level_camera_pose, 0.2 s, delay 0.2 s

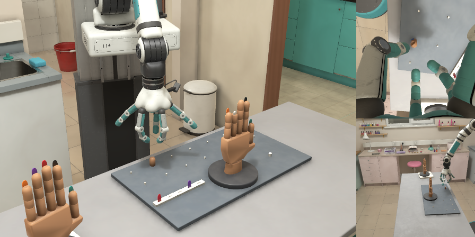R -65 567 1096, 0 100 0, -8 0 -100, 44, tips 0 -30 146, 113 -36 129, 18 24 146, -17 25 147, -112 -37 129. Base. Camera 685, 0 43 90, 100 -1 0
R484642524500600500492500400044t500500500i500500500m500500500r500500500l500500500 B500500500

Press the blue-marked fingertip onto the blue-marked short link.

R482649523500600500490500401045m501501500
